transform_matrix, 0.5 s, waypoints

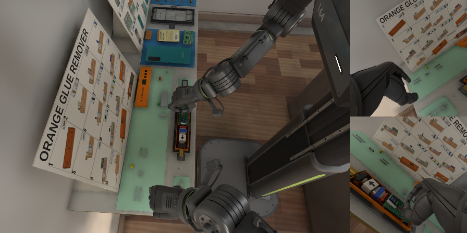R 360 -50 38, 7 0 -100, 100 0 7, 0, tips 15 30 90, 15 48 91, 6 37 56, -8 35 50, -18 34 45. L 383 220 128, 0 -21 -98, -100 0 -1, 17, tips 13 -18 105, 13 -60 106, 6 -36 63, -8 -33 56, -18 -33 50. Base. Camera 369 298 687, 1 -45 -89, -100 -6 2
right matrix: -0.001 0.997 0.073 0.360 1.000 0.001 0.000 -0.050 0.000 0.073 -0.997 0.038; gripper: 0.000; thumb: 0.015 0.030 0.090; index: 0.015 0.048 0.091; middle: 0.006 0.037 0.056; ring: -0.008 0.035 0.050; little: -0.018 0.034 0.045
left matrix: -0.003 -1.000 0.004 0.383 -0.978 0.002 -0.208 0.220 0.208 -0.005 -0.978 0.128; gripper: 0.017; thumb: 0.013 -0.018 0.105; index: 0.013 -0.060 0.106; middle: 0.006 -0.036 0.063; ring: -0.008 -0.033 0.056; little: -0.018 -0.033 0.050
base: 0.000 0.000 0.000

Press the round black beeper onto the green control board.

right matrix: 0.007 0.997 0.072 0.359 1.000 -0.007 0.000 -0.051 0.000 0.072 -0.997 0.030; thumb: 0.015 0.033 0.089; index: 0.016 0.045 0.090; ring: -0.009 0.035 0.050
left gripper: 0.018; thumb: 0.012 -0.018 0.104; index: 0.013 -0.060 0.105; little: -0.017 -0.032 0.049
